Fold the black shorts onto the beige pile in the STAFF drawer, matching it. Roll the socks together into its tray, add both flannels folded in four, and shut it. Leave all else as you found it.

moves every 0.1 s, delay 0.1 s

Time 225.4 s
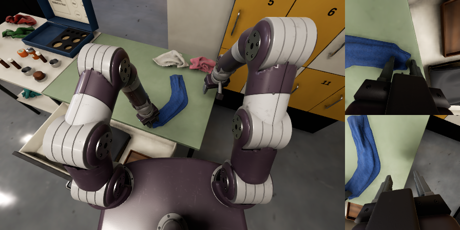C560 R546653373500596526599496512060e546545313 L472683343510599508423513438037e462560316 E500560

L507503507503500497493
L508503507
L507503506503500497492
L508503507503499496500
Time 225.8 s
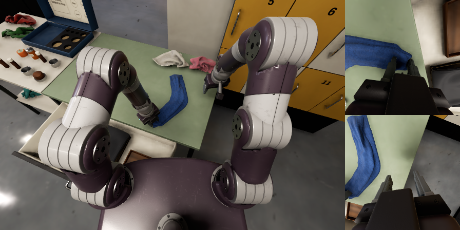C560 R546653373500596526599496512060e546545312 L473683344511599509422515439026e461561314 E500560

Re500500501 L507503506503499497493e497510488
Re500499501 L507503506503500497500e498510489
Re500498501 L506503505502500497493e498509491
L507503506502499497500e498508492
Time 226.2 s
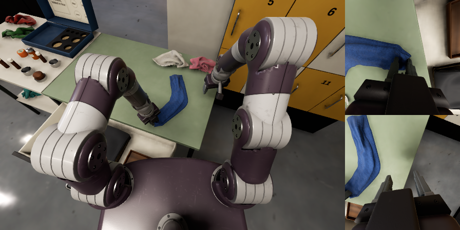C560 R546653373500596526599496512060e546545313 L474684345514598511423518439015e460563312 E500560

Re500501500 L506503505502499498492e499508492
L504503503502499498492e499507495
L502502501501500499495e499504498
hold
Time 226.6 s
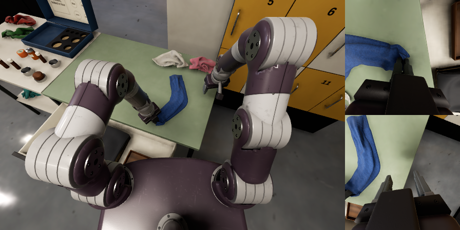C560 R546653373500597526599497512060e545545312 L475684346516598513424520439003e459565309 E500560

hold
hold
hold
L502497500500500500490
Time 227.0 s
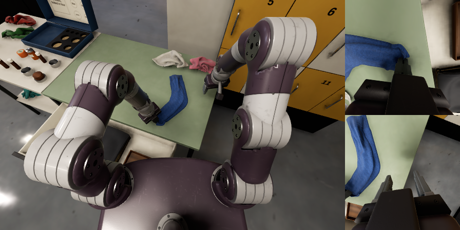C560 R546654373500597526599497512060e545545312 L475684346516598513424521439003e459565308 E500560

L504491502e501494497
L505488502e501493496
L505486502
L505485502
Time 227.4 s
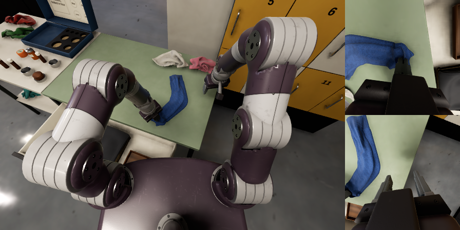C560 R546654372500597526599497512060e545545312 L477680347516598513424521439003e460563306 E500560

L504485503
L504483504498500502500
L505479504496500504500
L505478504495500505500
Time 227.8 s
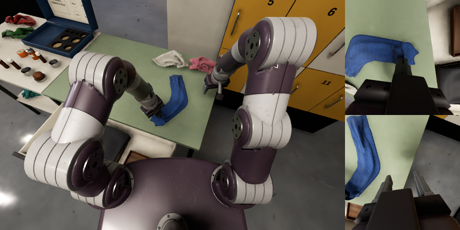C560 R546654372500597526599497512060e545545312 L479673349514598511423518439003e461558306 E500560

L504478504496500505500
L504477504496500505500
L504477504495500506500
L504478504495500506500
